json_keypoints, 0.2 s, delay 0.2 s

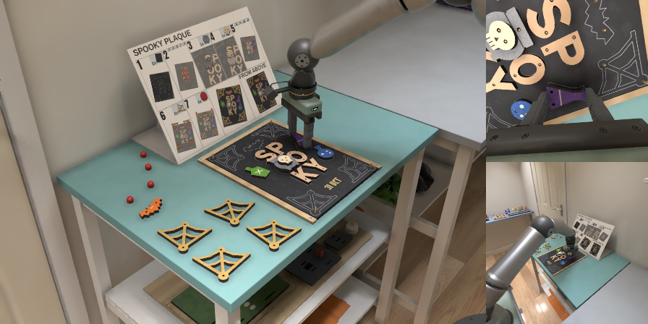R 635 191 831, 0 -1 -100, 95 -32 0, 57. Base. Camera -40 1132 1537, 56 -61 -56, -74 -67 -1
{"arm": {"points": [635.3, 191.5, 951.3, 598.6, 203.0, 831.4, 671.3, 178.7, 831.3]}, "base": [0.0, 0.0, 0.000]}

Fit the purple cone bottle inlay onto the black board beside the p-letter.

{"arm": {"points": [635.2, 191.5, 941.0, 602.4, 201.7, 821.1, 667.4, 180.0, 821.0]}, "base": [0.0, 0.2, 0.000]}
